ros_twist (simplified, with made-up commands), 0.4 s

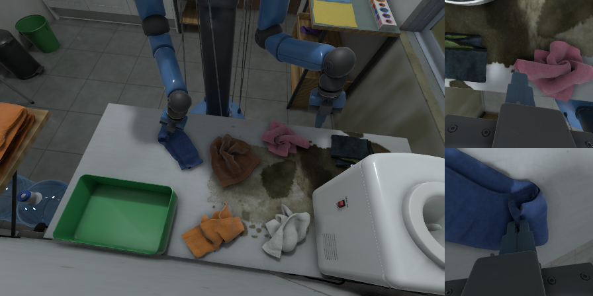R 388 -129 783, -2 -35 -94, -5 -94 35, 4. L 375 432 953, 18 17 -97, -15 -97 -20, 0. Base. Camera 823 145 1540, -45 -5 -89, -14 99 2

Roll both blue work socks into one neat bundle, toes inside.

right_twist: {linear: {x: 0.001, y: 0.018, z: 0.006}, angular: {x: 0.00, y: 0.00, z: 0.00}}
right_gripper: {position: 0.024}
left_twist: {linear: {x: 0.000, y: 0.000, z: 0.000}, angular: {x: 0.00, y: 0.00, z: 0.00}}
left_gripper: {position: 0.000}
cmd_vel: {linear: {x: 0.000, y: 0.000}, angular: {z: 0.000}}
